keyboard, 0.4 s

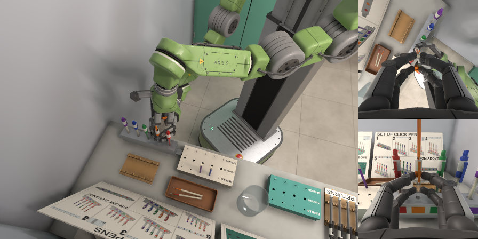R -88 748 381, -31 -7 -95, -95 -4 32, 7, tips 18 -11 146, 18 12 146, -18 10 146, -18 -11 146. L -70 615 380, -18 98 2, -20 -6 98, 4, tips 18 10 148, 18 -10 147, -18 -15 150, -18 8 149. Base. Camera 833, -1 86 51, 100 2 0

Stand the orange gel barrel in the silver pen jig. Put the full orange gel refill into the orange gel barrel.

R> x7 L> f8 w1 x2
